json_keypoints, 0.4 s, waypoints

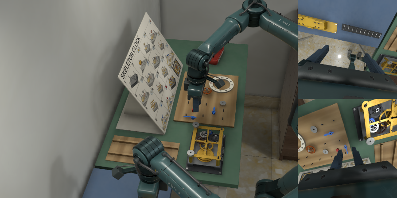R 462 -169 94, -1 0 -100, 4 100 0, 30. L 515 307 172, 0 0 -100, 0 -100 0, 110. Base. Camera 323 913 1139, 21 -70 -68, -97 -22 -7
{"right": {"points": [463.2, -168.8, 213.7, 461.4, -194.1, 93.7, 463.6, -144.0, 93.6]}, "left": {"points": [515.2, 306.8, 292.3, 515.3, 241.8, 172.3, 515.2, 371.8, 172.3]}, "base": [0.0, 0.0, 0.000]}

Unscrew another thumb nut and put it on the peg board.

{"right": {"points": [458.4, -114.7, 226.9, 437.0, -128.5, 107.0, 478.7, -100.6, 106.8]}, "left": {"points": [515.2, 306.8, 292.5, 515.3, 241.8, 172.5, 515.3, 371.8, 172.5]}, "base": [-0.2, 0.0, 0.000]}
